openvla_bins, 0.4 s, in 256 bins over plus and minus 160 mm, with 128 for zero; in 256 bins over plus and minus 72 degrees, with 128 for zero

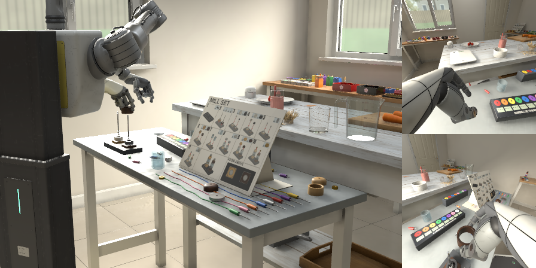R -309 -110 2030, 31 76 57, 80 12 -59, 28, tips 13 19 134, 17 79 135, 7 48 68, -11 47 60. L -256 -160 2294, 31 93 -20, -79 14 -60, 16, tips 15 -28 134, 16 -74 136, 6 -47 80, -11 -43 71. Base. Camera 529, 0 -98 -22

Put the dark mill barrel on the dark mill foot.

114 124 143 128 112 124 31 128 128 128 128 128 128 128 128 128 128 128 128 128 128 128 128 128 128 37 128 128 128 128 128 128 128 128 128 128 128 128 128 128 128
